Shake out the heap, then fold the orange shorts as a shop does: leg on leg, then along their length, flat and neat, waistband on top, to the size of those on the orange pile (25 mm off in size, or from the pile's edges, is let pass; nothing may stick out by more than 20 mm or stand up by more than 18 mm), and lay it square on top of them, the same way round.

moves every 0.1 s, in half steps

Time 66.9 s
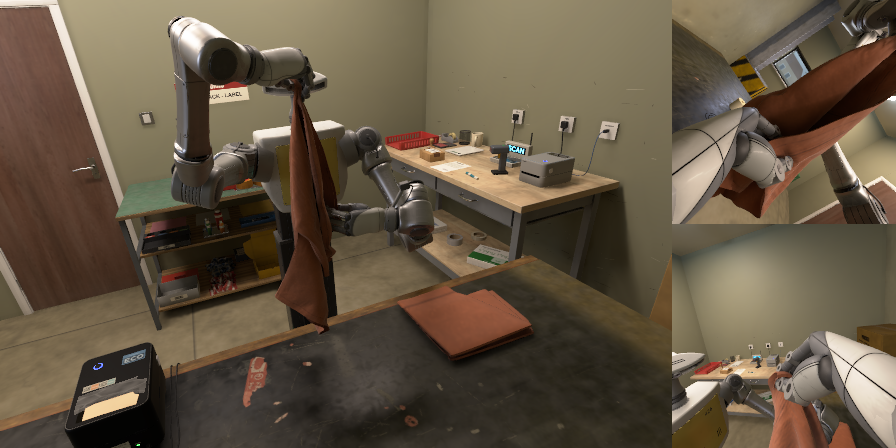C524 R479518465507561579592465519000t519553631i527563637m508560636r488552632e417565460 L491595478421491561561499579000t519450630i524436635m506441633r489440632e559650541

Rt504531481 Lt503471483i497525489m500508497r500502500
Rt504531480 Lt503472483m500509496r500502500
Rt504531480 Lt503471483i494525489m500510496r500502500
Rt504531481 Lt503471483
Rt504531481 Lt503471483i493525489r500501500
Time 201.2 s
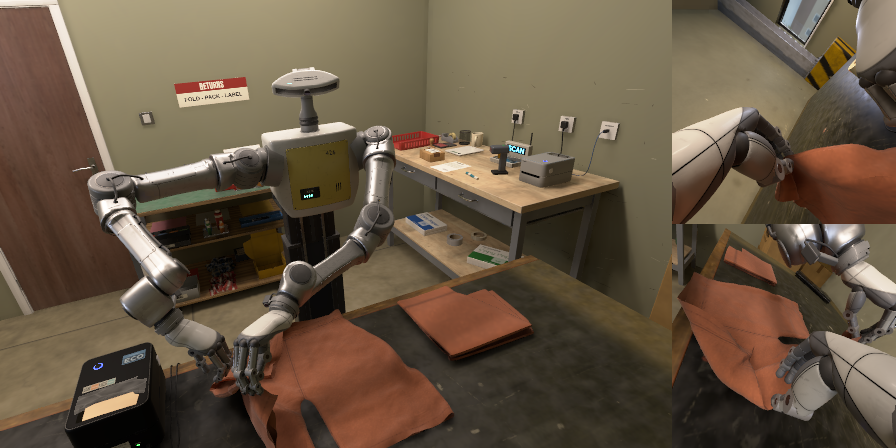C524 R416666417500600500597500476026t515529634i525572635m506572635r489572631e350576485 L450646382492581442553553566000t518454632i525440635m506442634r489444631e522618498

R490476519500528500500t499495500i500505500m500505500r500505500 Lt500490496
R490474521500528500500t500498500i500502500m500502500r500502500 Lt500490496
R491474523500528500500t499496500i500504500m500504500r500504500 Lt500490496
R491476523500528500500t500498500i500502500m500502500r500502500 Lt500490496
R491480523500528500500t499495500i500505500m500505500r500505500 Lt500490496
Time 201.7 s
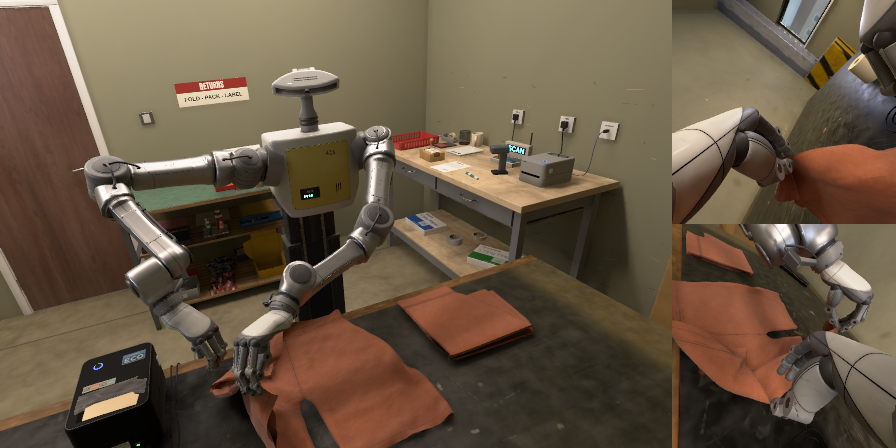C524 R413661421500600500589500455035t514525634i525576635m506577635r489577631e345567493 L450646382492581442553553566000t518454632i525440635m506442634r489444631e522618498

R493486522500526500500t500498500i500502500m500501500r500502500 Lt500490496
R497492521500526500500t499496500i500504500m500504500r500504500 Lt500490496
R500496518501526498500 Lt500490496
R503500520501524498500 Lt500490496
R506500519501524498500 Lt500490496
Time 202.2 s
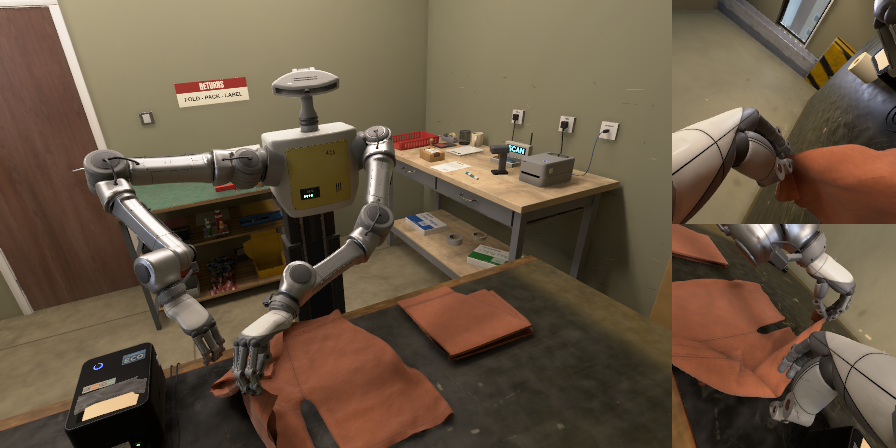C524 R412660426501600501576500435045t514521634i525581635m506581635r489582631e342565499 L450646382492581442553553566000t518454632i525440635m506442634r489444631e522618498

R511500522501524498500 Lt500490496
R516500523501524496500 Lt500490496
R518502525501524496500 Lt500490496
R520504524501524496500 Lt500490496
R524506525503524497500 Lt500490496
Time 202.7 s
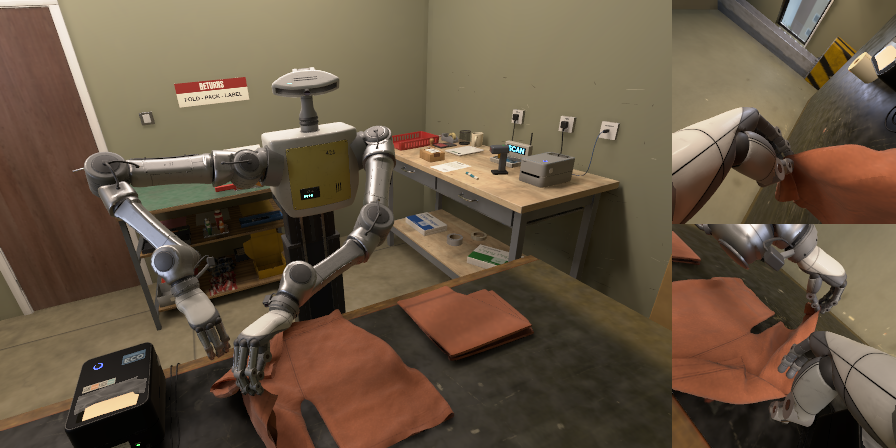C524 R416660431504600502560499420045t514521634i525581635m506582635r489582631e340567501 L450646383492581442553553566000t518454632i525440635m506442634r489444631e522618498

R526508525503524497500 Lt500490496
R529508526501524498500 Lt500490496
R531510526501522498500e505528486 Lt500490496
R533514527501522498500e506528482 Lt500490496
R532514523501522498500e504532483 Lt500490496
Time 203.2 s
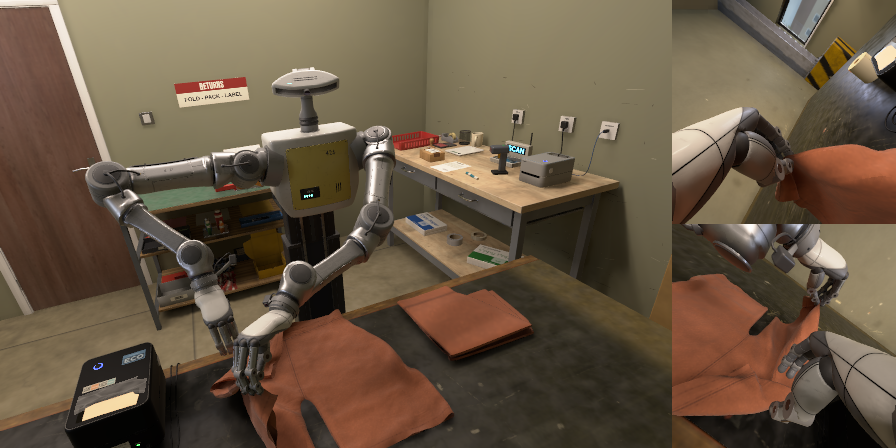C524 R424664437507600503542500409045t514521634i525581635m506582635r489582631e341573499 L450646383492581442553553566000t518454632i525440635m506442634r489444631e522618498

R520508516501514498500e502528491 Lt500490496
Re503512495 Lt500490496
Lt500490496
Lt500490496
Lt500490496
Lt500490496
Lt500490496
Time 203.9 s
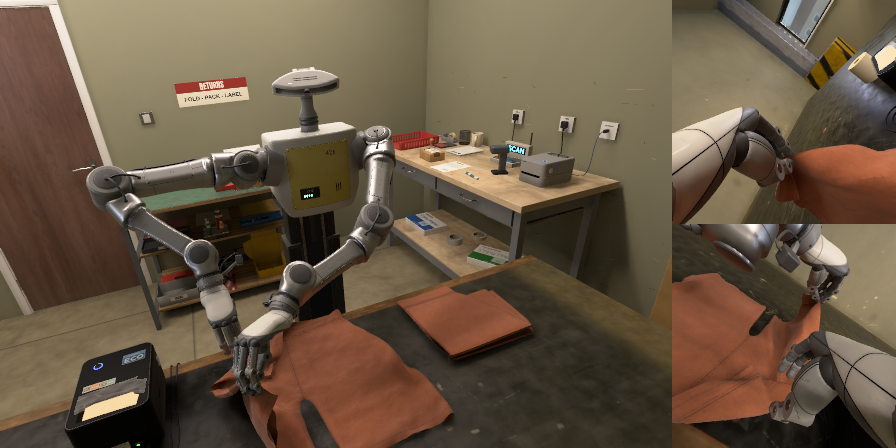C524 R426664438508600504538500408045t514521634i525581635m506582635r489582631e341576498 L450646382492581442553553566000t518454632i525440635m506442634r489444631e521618498

Lt500490496
Lt500490496
Rt500501500 Lt500490496
R512504499500504500500i500499500m500499500r500499500 Lt500490496
R527510492500510500500t500502500i499500500m500500501 Lt500490496
R541518484500514500500m500501500r500498500 Lt500490496
R547522481499516502500t500506499i500498500m500499500r500497500 Lt500490496
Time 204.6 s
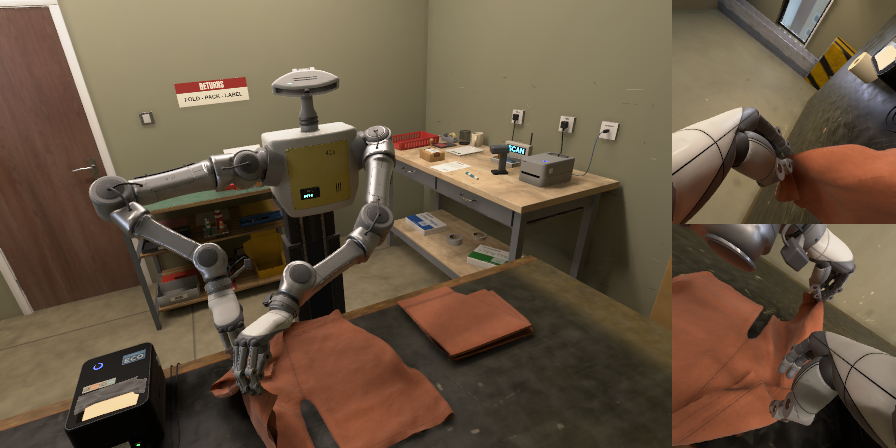C524 R431667436508600503532501405043t514522634i524581635m506582635r489581631e343582494 L450646383492581442553553566000t518454632i525440635m506442634r489444631e521618498

R549526480499520502500t500502500i500499500m500497500r500499500 Lt500490496
R549528480499522502500t499500500i500501500m500499500r500497500 Lt500490496
R542530486499524502500t500504500i500498500m500499500r500497500 Lt500490496
R531532491499524502500t500501500i500498500m500498500r500499500 Lt500490496
R519532495498518500500i500496500m500496500r500499500 Lt500490496
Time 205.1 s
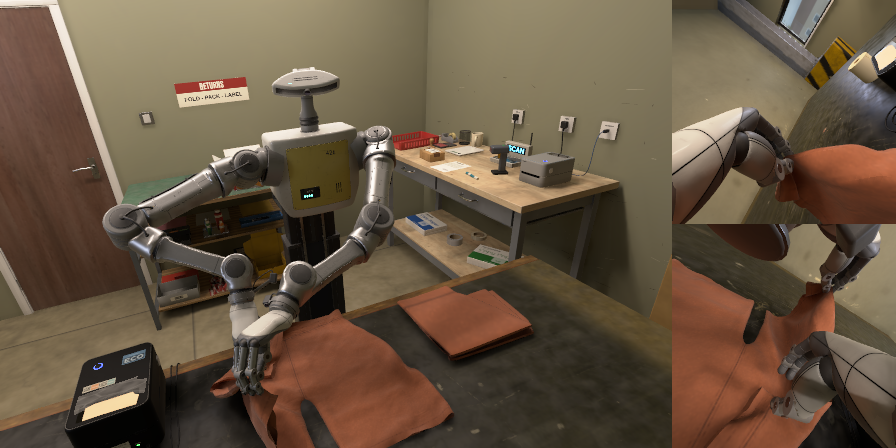C524 R441676431507600501512500401036t515526634i525578635m506579635r489577631e352599484 L450646382492581442553553566000t518454632i525440635m506442634r489444631e521618498

R510530500498510500500t500503500i500499500m500499500 Lt500490496
R504528501t500499500i500501500m500499500r500500501 Lt500490496
R502526501t500499500i500501500r500499500 Lt500490496
R502520501i500498500m500498500 Lt500490496
R502516501 Lt500490496
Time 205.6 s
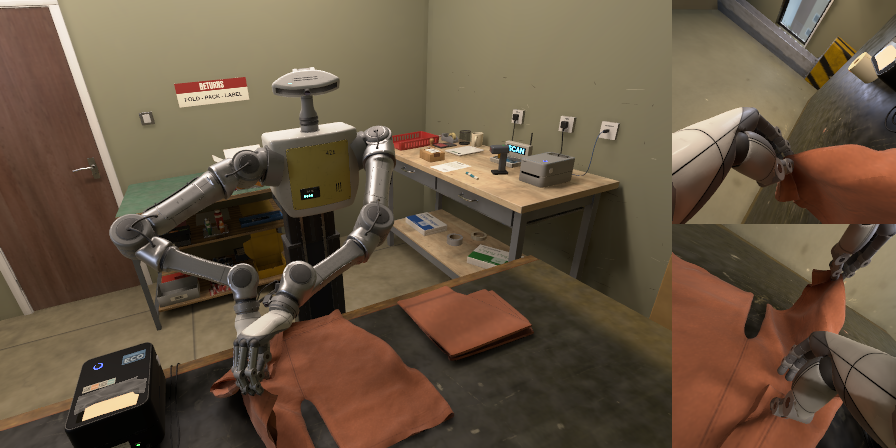C524 R442682431507600501510500400035t514526634i524578635m506577635r489576631e355607484 L450646383492581442553553566000t518454632i525440635m506442634r489444631e521618498

R503510503m500499500 Lt500490496
Lt500490496
Lt500490496
R500498502 Lt500490496
Lt500490496
Lt500490496
Lt500490496
R503496503 Lt500490496
Lt500490496
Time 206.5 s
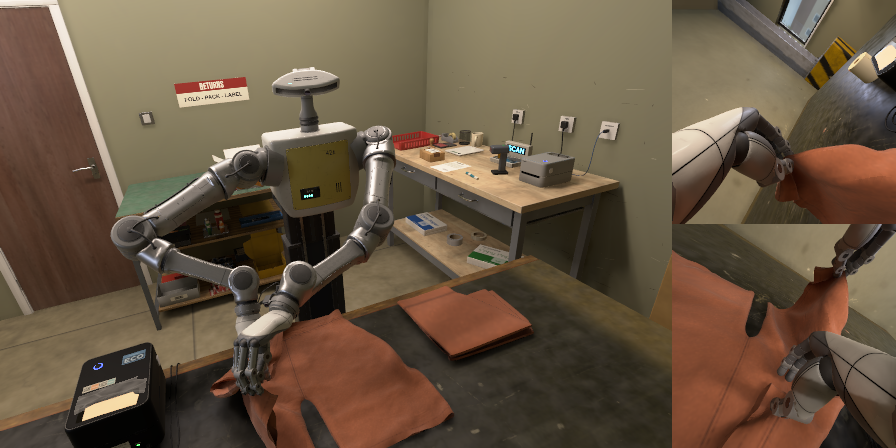C524 R442684431507600501510500400034t514526634i524576635m506576635r489576631e355608484 L450646382492581442553553566000t518454632i525440635m506442634r489444631e521618498

Lt500490496
Lt500490496
Lt500490496
R500500502 Lt500490496
R501506504 Lt500490496
R501514506e503504497 Lt500490496
R500516508 Lt500490496
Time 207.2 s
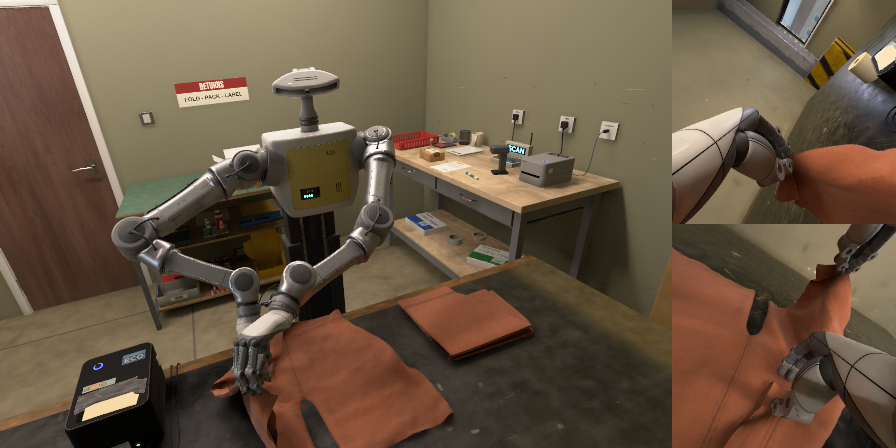C524 R442686431507600500510500400034t514526634i524576635m506576635r489576631e356609484 L450646383492581442553553566000t518454632i525440635m506442634r489444631e521618498

R502514508 Lt500490496
Lt500490496
Lt500490496
Rm500499500 Lt500490496
Rm500499500r500498500 Lt500490496
R500498502t500505500i500498500m500498500r500495500 Lt500490496
Rt500501500i500499500r500499500 Lt500490496
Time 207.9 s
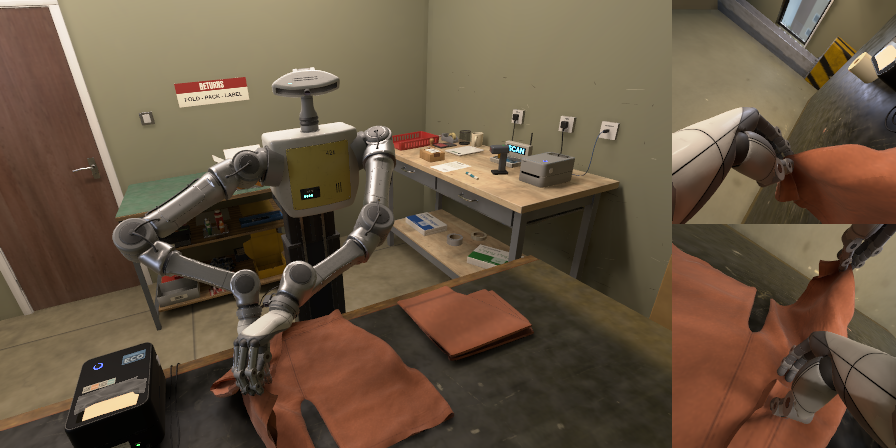C524 R442687432507600501510500400032t515526634i524575635m506574635r489574631e356610484 L450646382492581442553553566000t518454632i525440635m506442634r489444631e521618498

Rt500502500r500499500 Lt500490496
Rt500499500i500499500m500501500 Lt500490496
Ri500501500m500499500 Lt500490496
Rt500502500i500497500m500498500r500499500 Lt500490496
Rt500503500i500499500m500499500r500496500 Lt500490496
Rt500499500i500501500r500499500 Lt500490496
Rt500501500i500499500m500498500 Lt500490496
Ri501500500m500499500r500498500 Lt500490496
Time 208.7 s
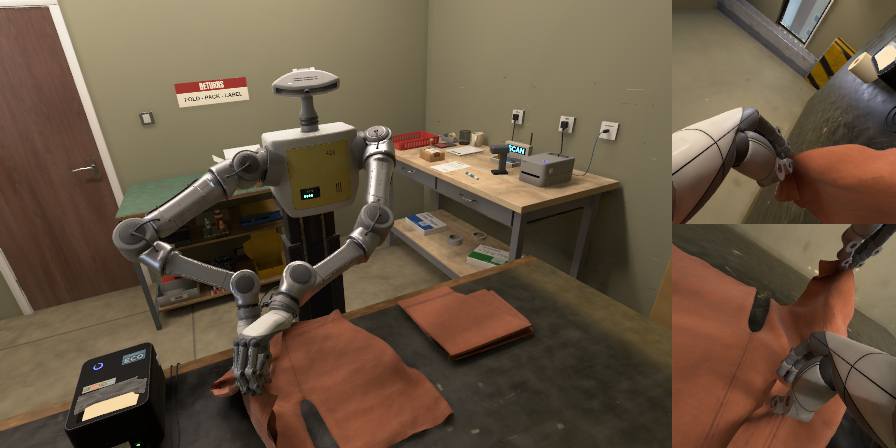C524 R442687431507600500510500400027t515529634i524573635m506572635r489571631e356610484 L450646382492581442553553566000t518454632i525440635m506442634r489444631e521618498

Rt501507499i500497500m500498500 Lt500490496
Rt500501500i500499500m500498500r500499500 Lt500490496
Rt500501500i500496500 Lt500490496
Rt500504499i500498499m500498499r500497500 Lt500490496
Rt500499500i500501500m500499500r500499500 Lt500490496
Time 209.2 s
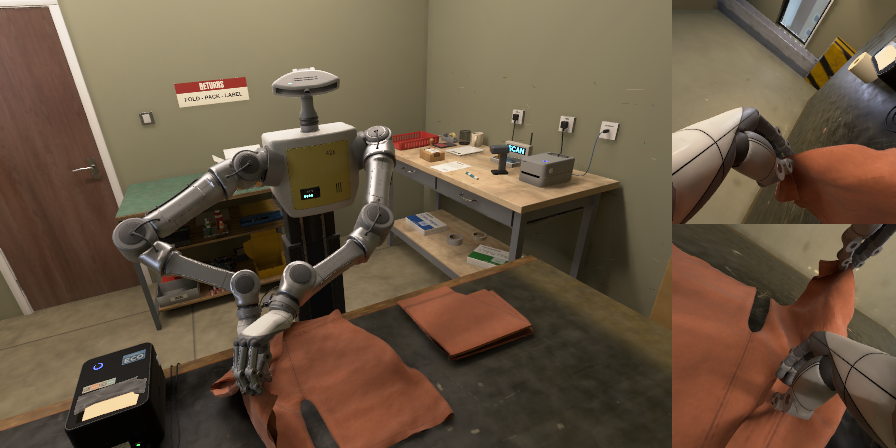C524 R442687431507600501510500400019t516534633i525570635m506569635r489568631e356610484 L450646382492581442553553566000t518454632i525440635m506442634r489444631e521618498

Rt500501500i500499500m500498500r500499500 Lt500490496
Rt500501500i500500501m501500500r500498500 Lt500490496
Rt500508498i499496499m500498499 Lt500490496
Rt501515496i499492498m500496499r500497500 Lt500490496
Rt501514496m500496499 Lt500490496
Rt500509497i500495498m500497499 Lt500490496
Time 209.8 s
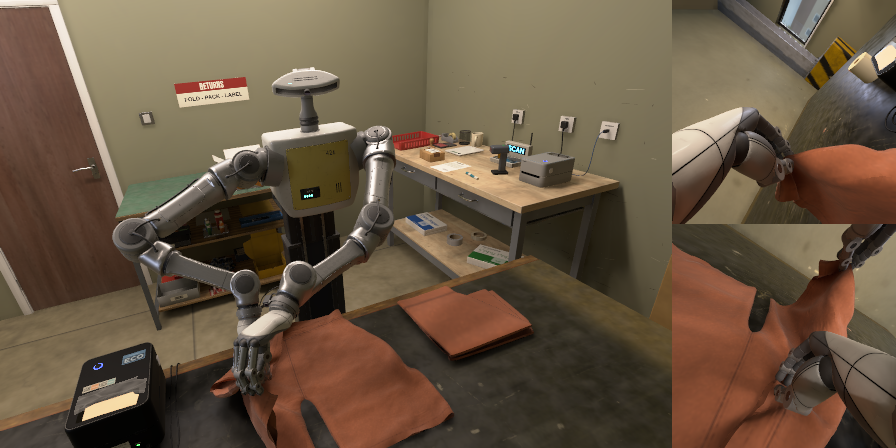C524 R442687431507600500510500400003t518545631i524563634m506565634r489565631e356610484 L450646382492581442553553566000t518454632i525440635m506442634r489444631e521618498

Rt499505498i500496499m500497499r500498500 Lt500490496
Rt499504499 Lt500490496
Rt499503500 Lt500490496
Rt499504499m500498500r500498500 Lt500490496
Rt499505499i499496499 Lt500490496
Rt499505498i499495499m500497500r500498500 Lt500490496
Rt499505498 Lt500490496
Rt500506498i500494498m500497499r500498500 Lt500490496
Rt500507498 Lt500490496
Rt500507498 Lt500490496
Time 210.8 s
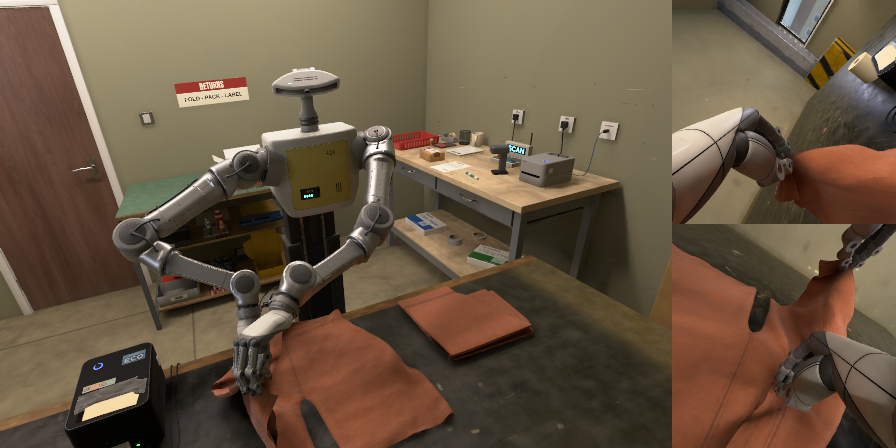C524 R442687431507600500510500400000t518548631i525562634m507561634r489560631e356610484 L450646382492581442553553566000t518454632i525440635m506442634r489444631e521618498

R499492506t500507497i499494498m500497499 Lt500490496
R498482509t500507497r500499500 Lt500490496
R498476511t500507497 Lt500490496
R498476511t500507497 Lt500490496
R499476513t500507497i499493498 Lt500490496
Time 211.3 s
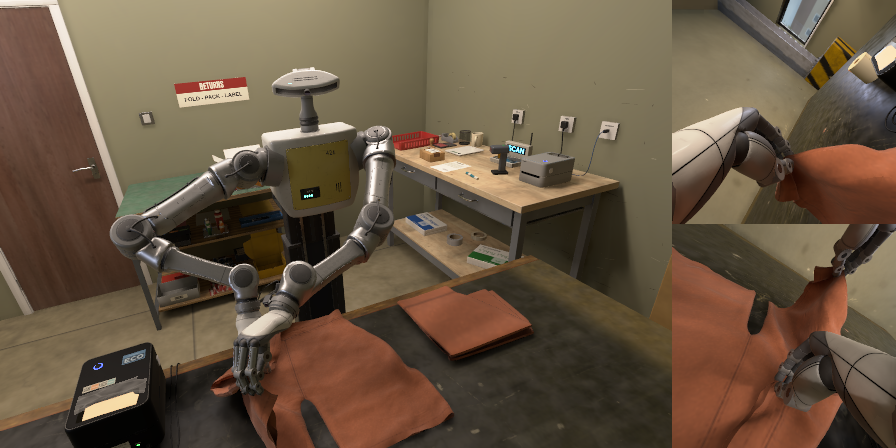C524 R442684433507600500510500400000t518548631i524562634m507560634r489559631e355607484 L450646383492581442553553566000t518454632i525440635m506442634r489444631e521618498

R497476513t500507497 Lt500490496
R496476511t500507497 Lt500490496
R496476511t500508497 Lt500490496
R500482508t500508497 Lt500490496
Rt500508497 Lt500490496
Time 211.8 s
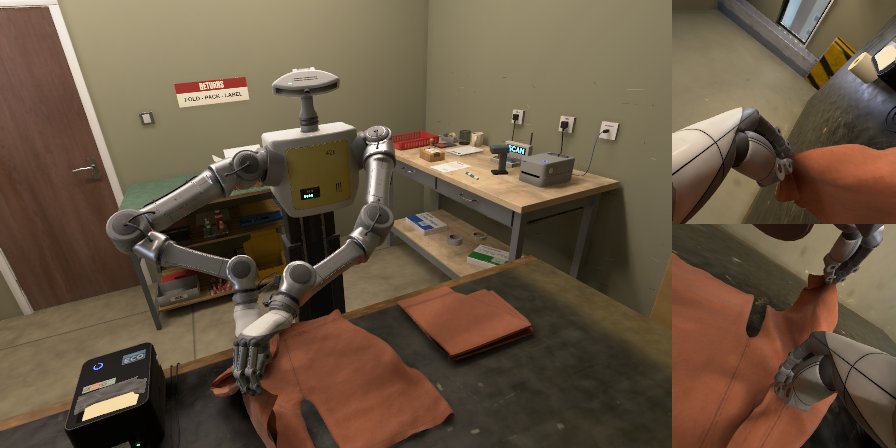C524 R441678435507600500510500400000t518547631i524562634m507560634r489559631e353604485 L450646383492581442553553566000t518454632i525440635m506442634r489444631e521618498

Rt500508497 Lt500490496
R500498502t500508497 Lt500490496
Rt500508497 Lt500490496
R499496504500498500500t500508497 Lt500490496
R496492507502492500500t500508497 Lt500490496
R492486508502486500500t500508497m499497499 Lt500490496
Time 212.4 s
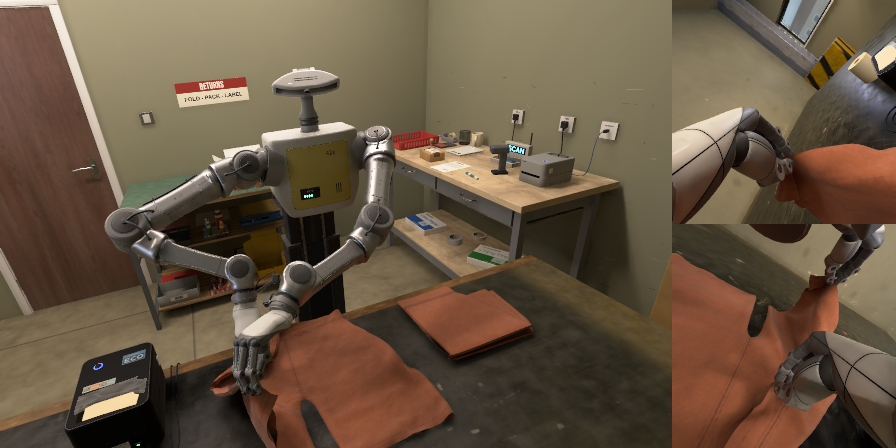C524 R440678436507600502513501401000t518547631i524562634m507560634r489559631e352602486 L450646382492581442553553566000t518454632i525440635m506442634r489444631e521618498

R490482509500482500500t500508497r500499500 Lt500490496
R488480511500480500500t500508497 Lt500490496
R487480513502478501500t500508497 Lt500490496
R485478514502474501500t500508497 Lt500490496
R485478514502472500500t500508497i499493498 Lt500490496
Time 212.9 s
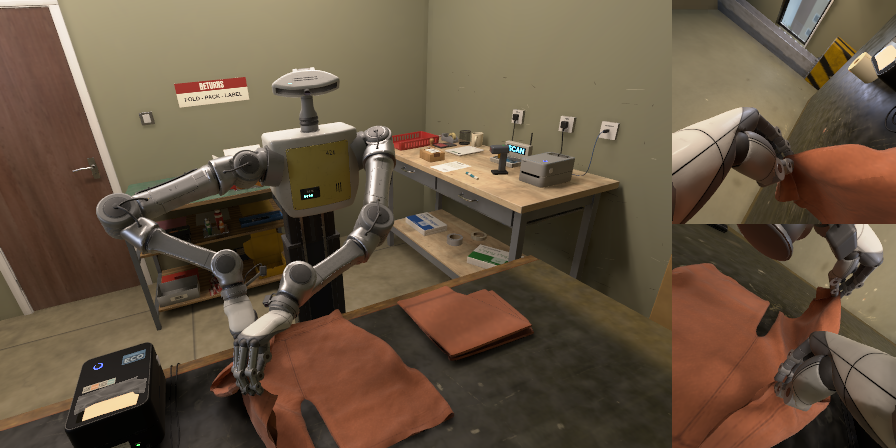C524 R437673438506600504533502406000t518547632i524562634m506559634r489558631e347593489 L450646382492581442553553566000t518454632i525440635m506442634r489444631e521618498

R483476516502472500500t500508497 Lt500490496
R484476518502470500500t500508497 Lt500490496
R484476518502468500500t500509497 Lt500490496
R484478518504466499500t500509497i499493497 Lt500490496
R484480520504466501500t500509497i499492497m500499500r500499500 Lt500490496
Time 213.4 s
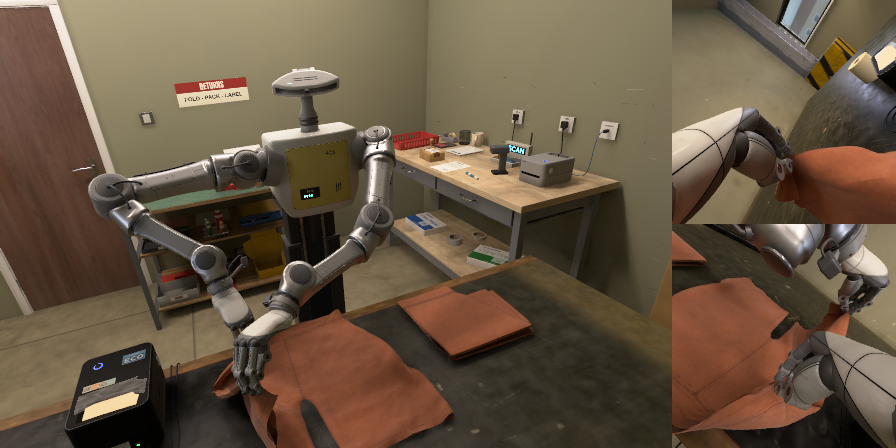C524 R432668442504600507558504419000t518548632i524562635m506557633r489558631e343580494 L450646383492581442553553566000t518454632i525440635m506442634r489444631e521618498

R485482522504464501500t500509496 Lt500490496
R485484522502464501500t500508496 Lt500490496
R485486522502464501500t500508497m500499500 Lt500490496
R486488526502464501500t500508497 Lt500490496
R487488526504464499500t500509497 Lt500490496
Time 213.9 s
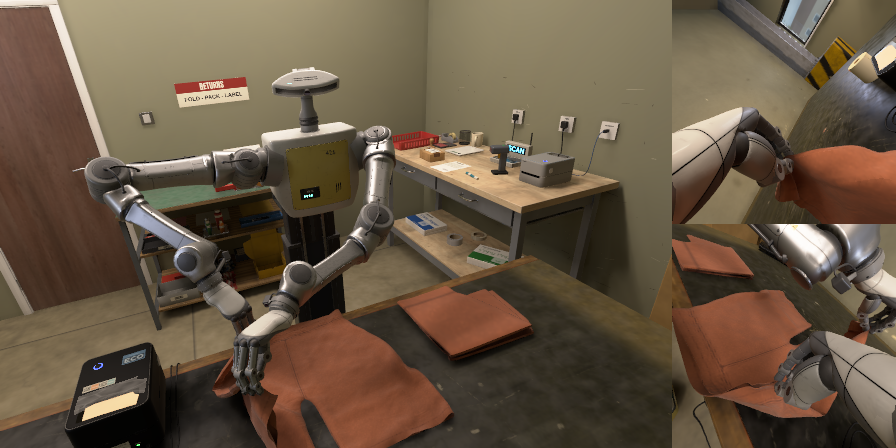C524 R428665448500599510581506441000t518548632i525562635m506557633r489557631e342569497 L450646382492581442553553566000t518454632i525440635m506442634r489444631e521618498

R487488526504464499500t500509497 Lt500490496
R490488527502464501500t500509496 Lt500490496
R490490527503466503500t500509496i499491497m500499499r500499500 Lt500490496
R490492527502466501500t500509496 Lt500490496
R490492527502466501500t500509497 Lt500490496
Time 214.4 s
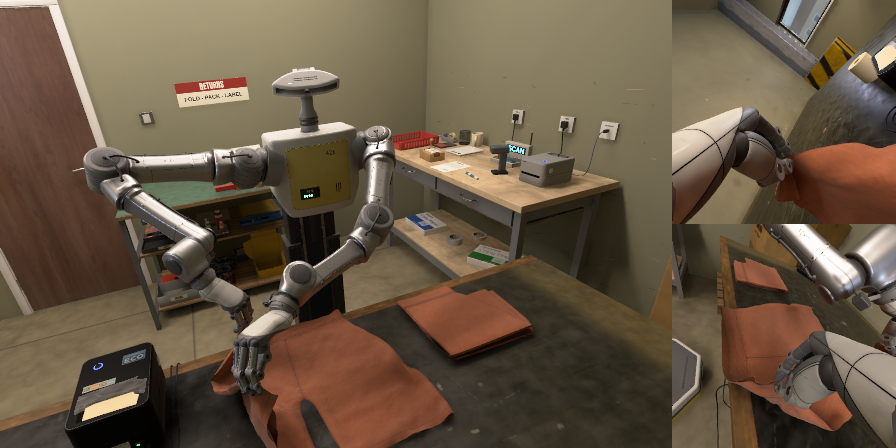C524 R424663454497599512595507468000t518549632i525562635m506556633r489556631e343563498 L450646382492581442553553566000t518454632i525440635m506442634r489444631e521618498

R490492527502466501500t500509496 Lt500490496
R492492527504468501500t500509496 Lt500490496
R492494527504470501500t500509496 Lt500490496
R492496527502472501500t500509496 Lt500490496
R493496522502474501500t500509496 Lt500490496
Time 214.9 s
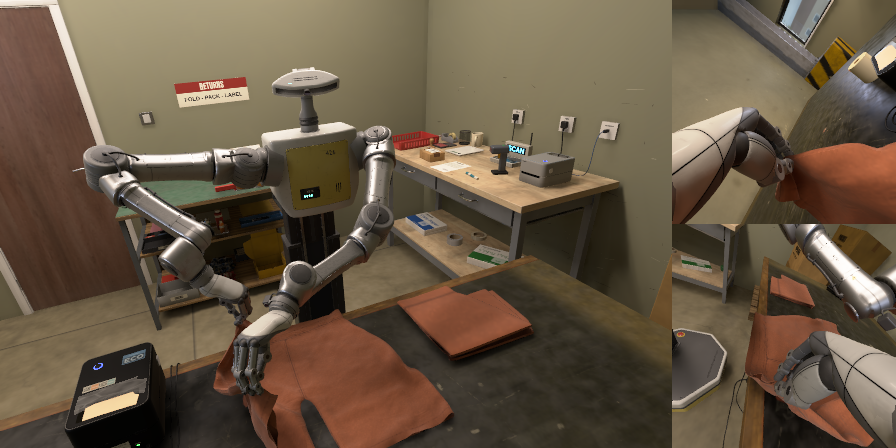C524 R421661460493599512600508495000t518549632i525562635m506556633r489556631e343561498 L450646382492581442553553566000t518454632i525440635m506442634r489444631e521618498

R495496522502476501500t500509496 Lt500490496
R494496520502478501500t500509496e507498488 Lt500490496
R494496520502478501500t500509496 Lt500490496
R496496517502480501500t500509496 Lt500490496
R498498517502484501500t500509496 Lt500490496
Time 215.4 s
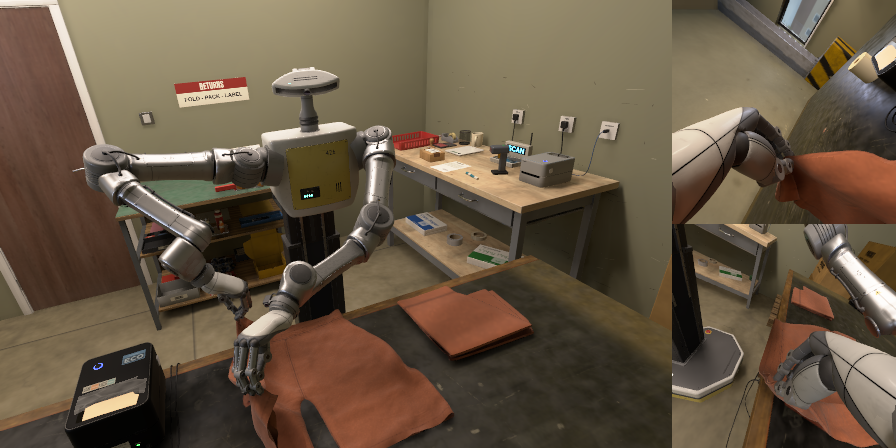C524 R420661463490599512599508512000t518549632i525562635m506556633r489556631e344561497 L450646382492581442553553566000t518454632i525440635m506442634r489444631e521618498

Rt500509496 Lt500490496
Rt500509496 Lt500490496
R501498504t500509496 Lt500490496
Rt500509496 Lt500490496
Rt500509497 Lt500490496
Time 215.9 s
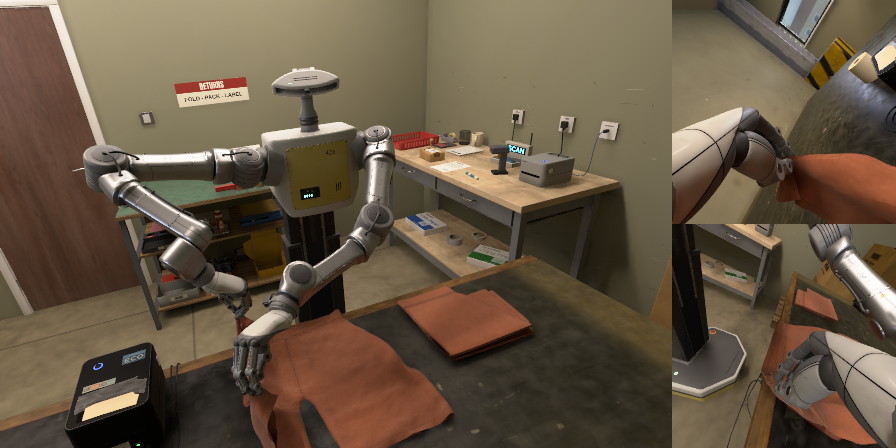C524 R419661464489599513598508516000t518549632i525562635m506556633r489556631e344561497 L450646382492581442553553566000t518454632i525440635m506442634r489444631e521618498

Rt500509497 Lt500490496
Rt500509496 Lt500490496
Rt500509496i498491497m500499500 Lt500490496
Rt500509496 Lt500490496
Rt500509496 Lt500490496
Rt500509496 Lt500490496
Rt500509496 Lt500490496
R507492504500498500500t500509496 L507490504501502498500t500490496
R514484509500496502500t500509496 L513478503503504495500t500490496e522462480
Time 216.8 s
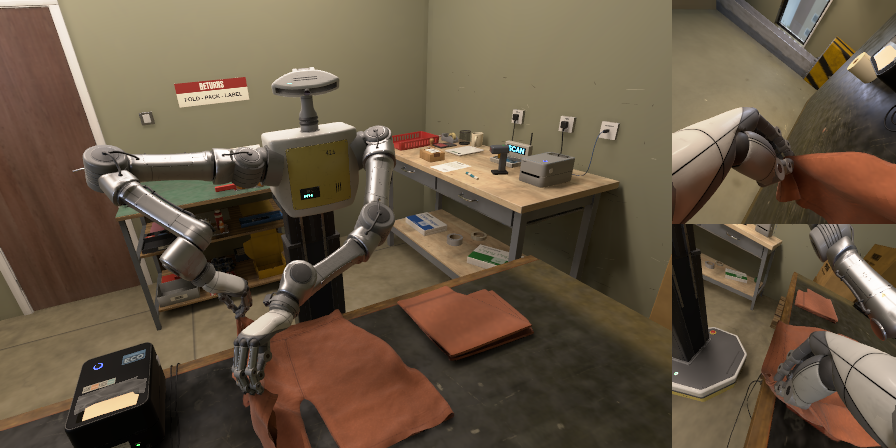C524 R420660465489599513598508517000t518549632i525561635m506556633r489556631e344561497 L450645383493581442555552566000t518454632i525440635m506442634r489444631e522618498

R521476512501496504500t500509496 L520468499504506493500t500490496e534438471
R528472514503496503500t500509496 L527464500506506490500t500490496e536426471
R530470516505494503500t500509496 L531462501507508488500t500490496e531432476
R535470517505494503500t500509496 L533460502507508486500t500490496
R537472518503494505500t500509496 L538462504509510486500t500490496
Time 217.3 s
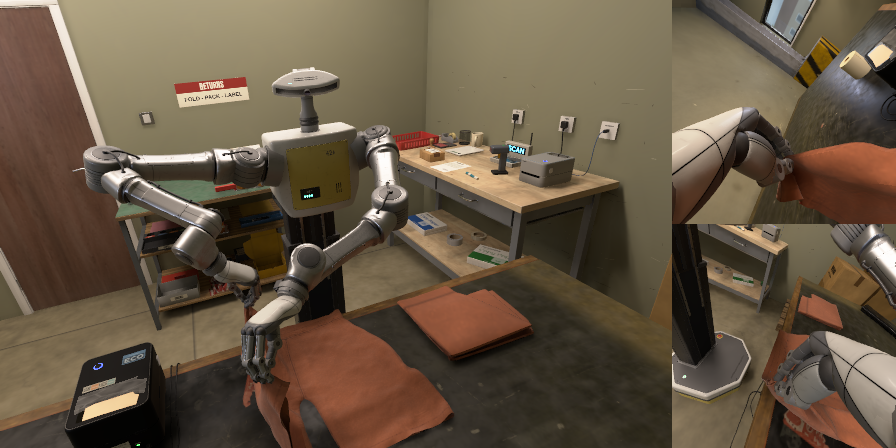C524 R427654468486598515597511521000t518549632i525561635m506556633r489556631e346561494 L457637382498585447563543565000t518454632i525440635m506442634r489444631e533602492

R541474519503494505500t500509496 L543464507509510486500t500490496
R544480521505492505500t500509496 L547472510509510486500t500490496
R548486520505494505500t500509496 L550480511509512486500t500490496
R548490522503494505500t500509496 L552486513507512488500t500490496
R548494522503494503500t500509496 L557488515506510490500t500490496
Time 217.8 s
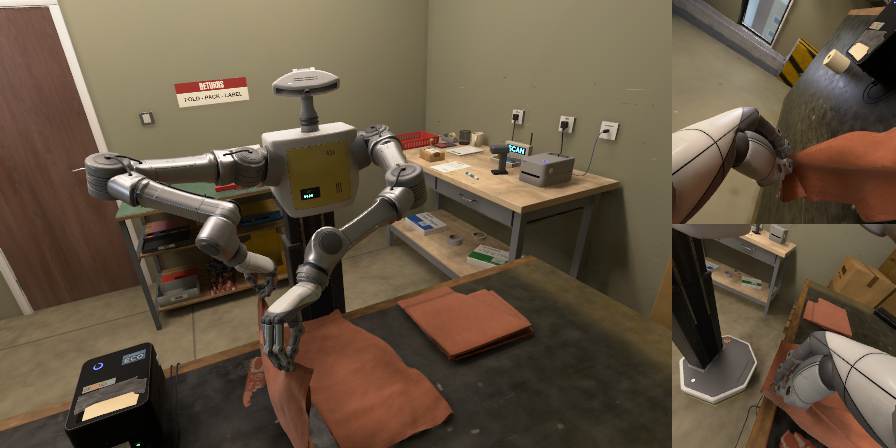C524 R438650472480596517595515528000t518549632i525561635m506556633r489556631e351563486 L470632383503588452574530560000t518454632i525440635m506442634r489444631e544587489

R548496522501496504500t500509496 L560490519504510491500t500490496
R550496521501496504500t500509496e535512457 L560490519502512491500t500490496e546458502
R548496522501496504500t500509496 L560494521503510493500t500490496
R546496520503496503500t500509496 L560494521504510493500t500490496
R541498519503498503500t500509497 L556496520504508493500t500490496
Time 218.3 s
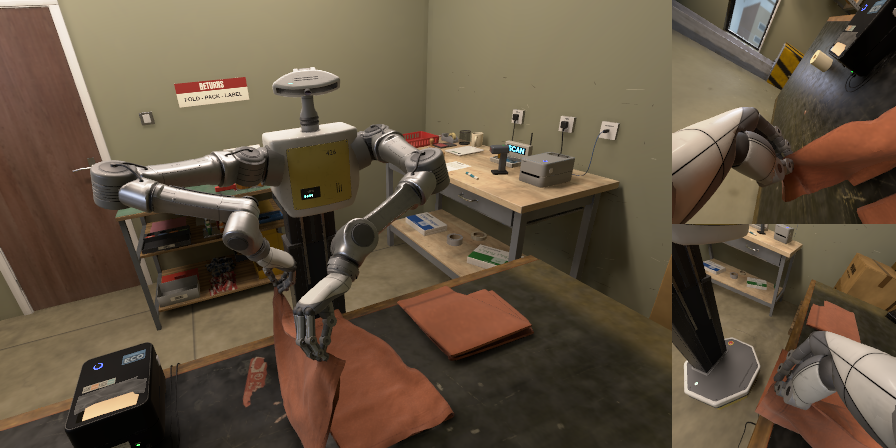C524 R450649477475595518593518531000t518549632i525561635m506556633r489556631e359566476 L485630387505589454581523554000t518454632i525440635m506442634r489444631e558578491

R539498518501498504500t500509497 L550494519503508493500t500490496
R535498517500496502500t500509496 L546498520503506495500t500490496
R532498515500496502500t500509496 L541496519503506495500t500490496
R521498510t500509496i498491497 L528498516t500490496
R510498506t500509496 L512496509t500490496
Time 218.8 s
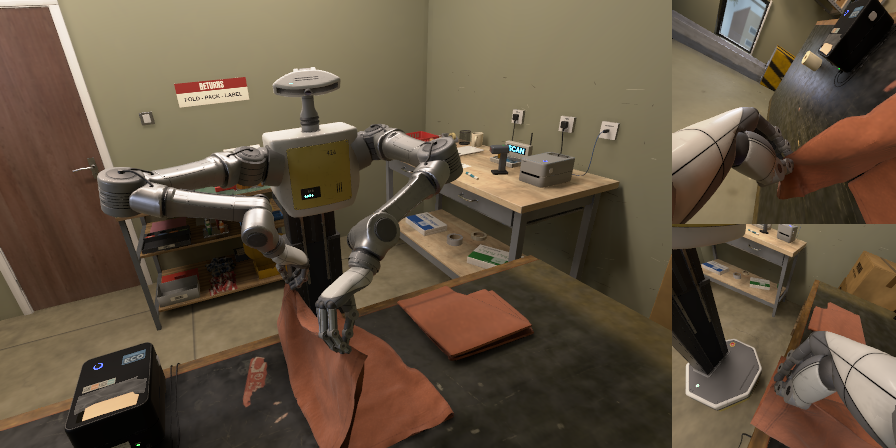C524 R457649479473595518592520533000t518549632i525561635m506556633r489556631e366569470 L495630391506589455584519550000t518454632i525440635m506442634r489444631e566573494

Rt500509496 L501498506t500490496
Rt500509496 Lt500490496
Rt500509496 Lt500490496
Rt500509496 Lt500490496
Rt500509496 Lt500490496
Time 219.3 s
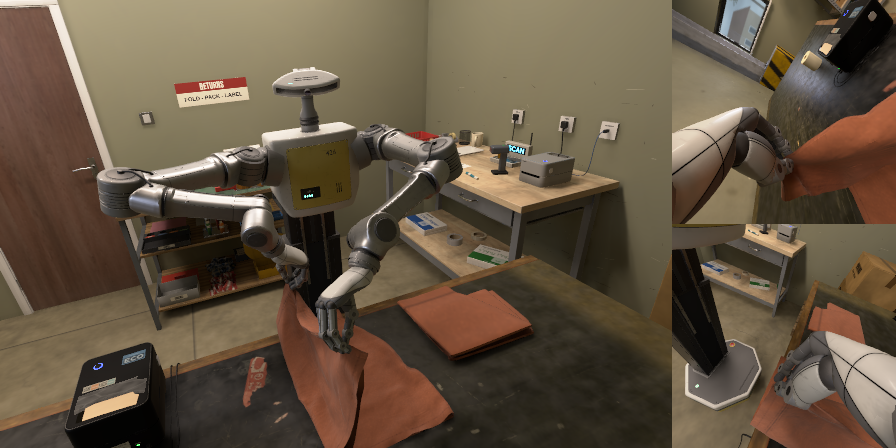C524 R457649479473595518592520533000t518548632i524561635m506556633r489556631e366569470 L495630391506589456584519550000t518454632i525440635m506442634r489444631e566572494

Rt500509496 L503498505t500490496
Rt500510496 Lt500490496
Rt500510496 Lt500490496
Rt500510496 Lt500490496
R501498504t500509496 Lt500490496
Rt500509496 Lt500490496
Rt500509496 Lt500490496
Rt500510496 L501498506t500490496
Rt500510496 Lt500490496
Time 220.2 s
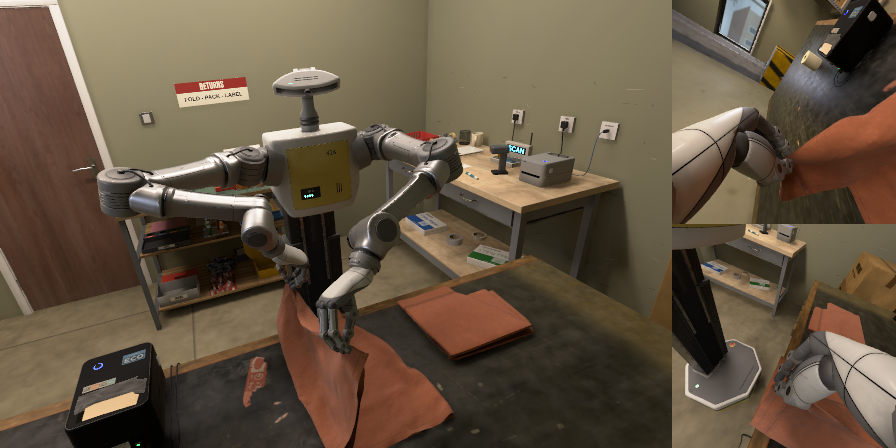C524 R457649479473595518592520533000t518548632i524561635m506556633r489556631e366569470 L495631391506589456584519550000t518454632i525440635m506442634r489444631e567572494

R503498503t500510496 L503500505500502500500t500490496
R510500506t500509496 L514502509499504502500t500490496
R517504510499500502500t500509496 L526504513499504504500t500490496
R526506513t500509496 L539508518497506507500t500490496
R530506514497498503500t500510496 L543508519498508509500t500490496e531498511
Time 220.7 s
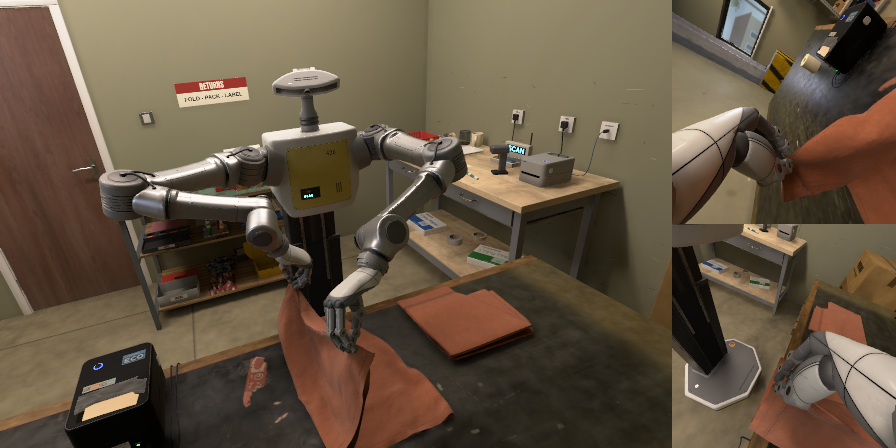C524 R460650481472594518592521533000t518548632i524561635m506556633r489556631e369571467 L499632392503589455585522547000t518454632i525440635m506442634r489444631e571573496

R530508514t500510496 L546514520498508509500t500490496e535494517
R530510516497498503500t500509496 L546516522498508509500t500490496e532494515
R530514516497498503500t500509496 L549522524498508509500t500490496e535504517
R533516517494498501500t500509496 L553522523498510511500t500490496e540520522
R535516517494498501500t500509496 L553526525498512511500t500490496e542550523
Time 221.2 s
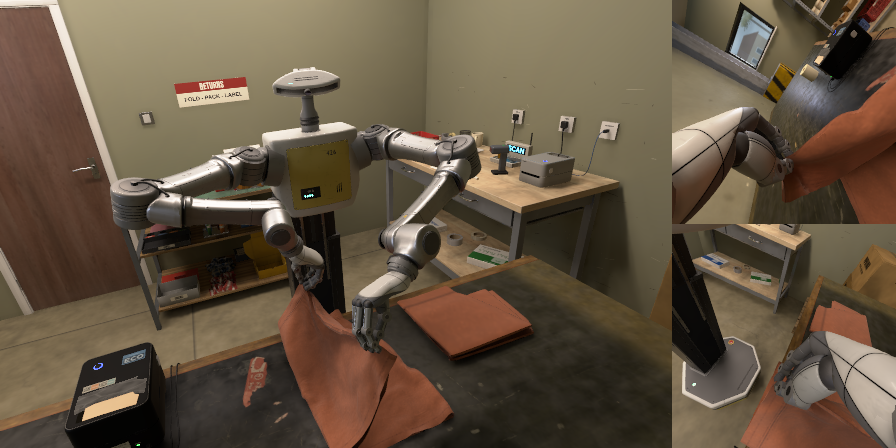C524 R467654483470594514591524534000t518548632i524561635m506556633r489556631e377575461 L511637396492588453587530540000t518454632i525440635m506442634r489444631e582574501

R535518517t500509496 L551530527498512511500t500490496e546576528
R535520517497498503500t500509496e544520475 L551534525498512511500t500490496e540598530
R533522517497498503500t500510496 L551536523498512511500t500490496e532600534
R532524515495500503500t500510496 L548538522498510511500t500490496
R530526516495500503500t500509496 L546540520500508510500t500490496
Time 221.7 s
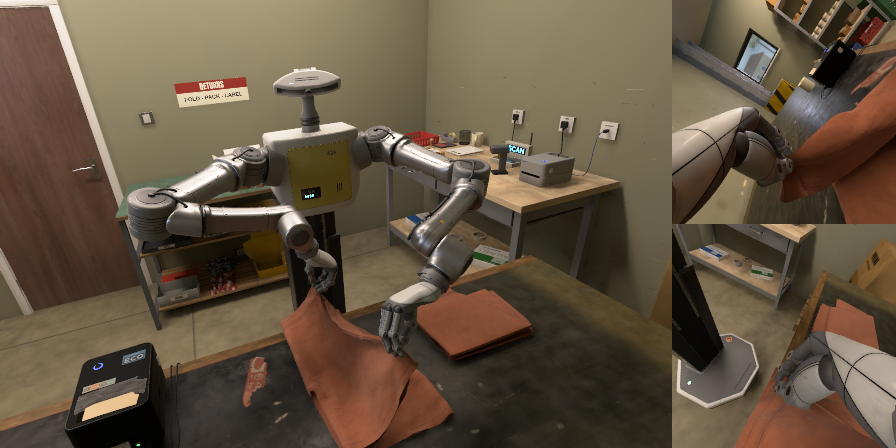C524 R476660487467594511590527535000t518549632i524561635m506556633r489556631e387581456 L524646401478586453587539531000t518454632i525440635m506442634r489444631e593594509

R528526514493500504500t500509496 L543544519502506510500t500490496
R526528513493500504500t500509496 L541546517502504510500t500490496
R524530513495500503500t500509496 L537548518500504508500t500490496
R522530513495500503500t500509496 L535548517500506508500t500490496
R519528512495500503500t500509496 L530548516502506508500t500490496
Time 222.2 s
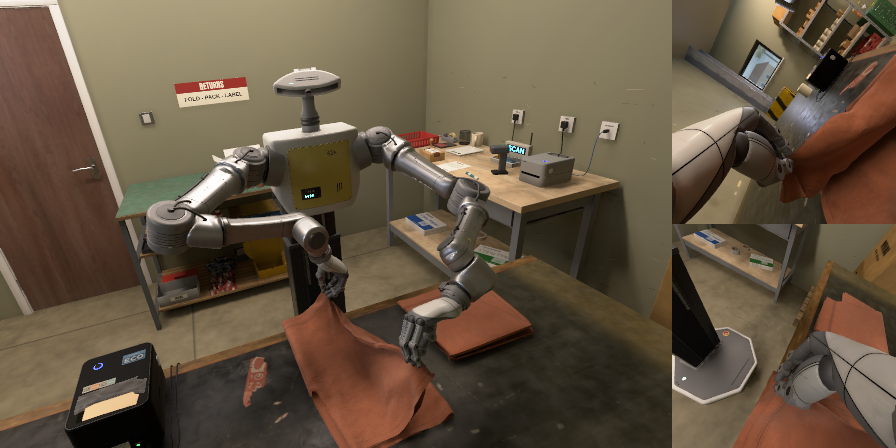C524 R482666489464593506589532533000t518548632i524561635m506556633r489556631e397589453 L533657405470584454585545528000t518454632i525440635m506442634r489444631e594611515

R519528510495500503500t500509496 L527548512502504508500t500490496e480538503
R516526509495500503500t500509496 L523544511501504506500t500490496
R512524509497500503500t500509496 L521540510501504506500t500490496
R510522508497500503500t500509496 L516536509t500490496
R508520506t500509496 L512532509501502504500t500490496
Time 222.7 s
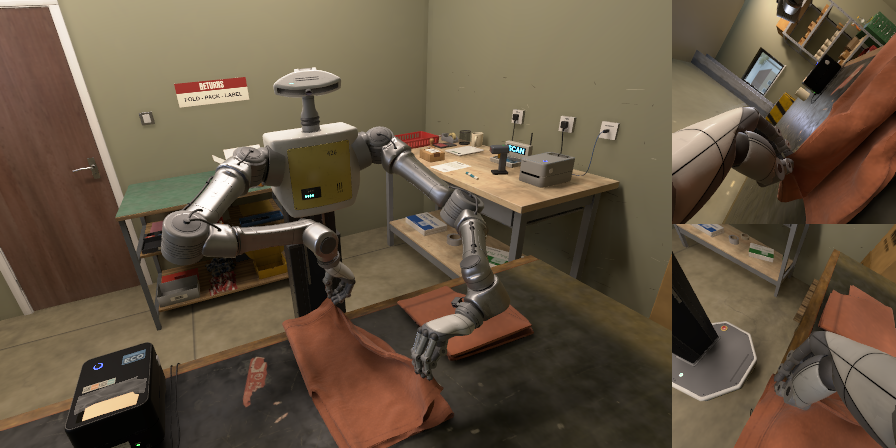C524 R486674491461592503587537532000t518548632i524561635m506556633r489556631e405596452 L539670407463582457583550525000t518454632i525440635m506442634r489444631e590620517

Rt500509496 L508516506t500490496
R501502504t500509496 Lt500490496
Rt500509496 Lt500490496
Rt500509497 Lt500490496
Rt500509497 Lt500490496
Rt500509496 Lt500490496
Rt500509496 Lt500490496
R498500500t500509496 L498496500t500490496
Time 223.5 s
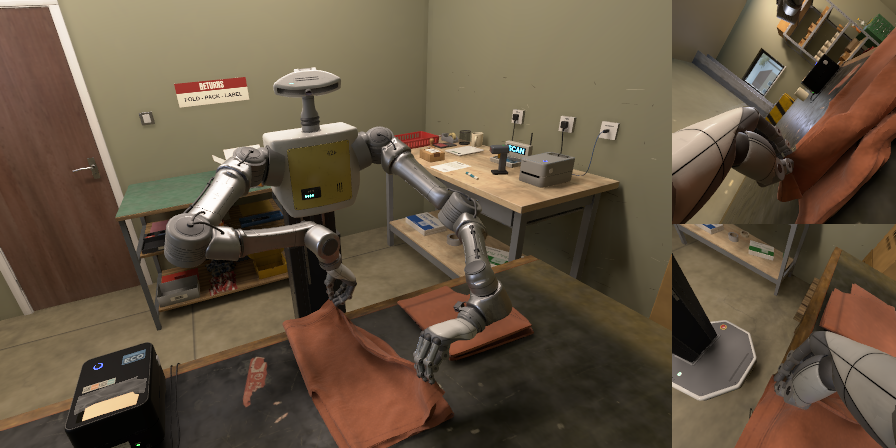C524 R487676491460592502587537532000t518549632i525561635m506556633r489556631e405597452 L540672408462582457582551524000t518454632i525440635m506442634r489444631e589621517

Rt500509496 Lt500490496
Rt500509496 Lt500490496
Rt500509496 Lt500490496
Rt500509496 Lt500490496
R501500504498500500500t500509496 L501498504t500490496
R501502504t500509496 L501504504t500490496
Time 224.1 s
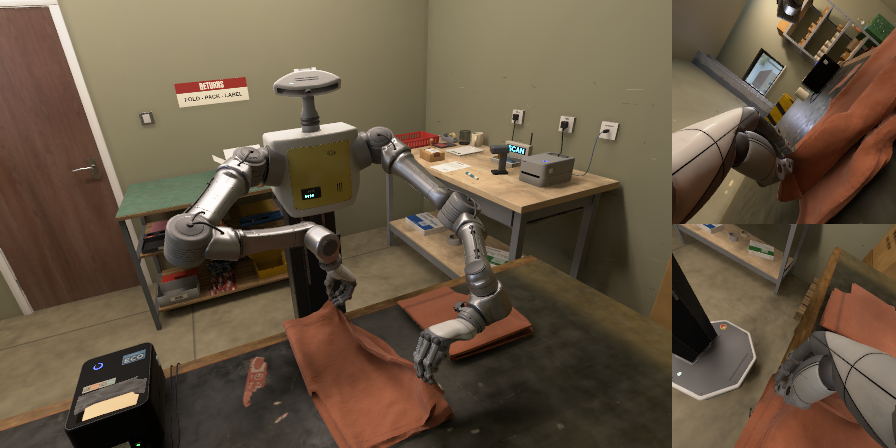C524 R487676491460592502587537531000t518549632i524561635m506556633r489556631e405597452 L540672407462582457582551524000t518454632i525440635m506442634r489444631e589621516

R501508504498500500500t500509496 L503510505502500500500t500490496
R503512503498500500500t500509496 L506514507504500501500t500490496
R505514505496500501500t500509496 L508516506504500501500t500490496
R505516505t500509496 L510520506504500501500t500490496
R505518505496500501500t500509496 L510522506506500499500t500490496
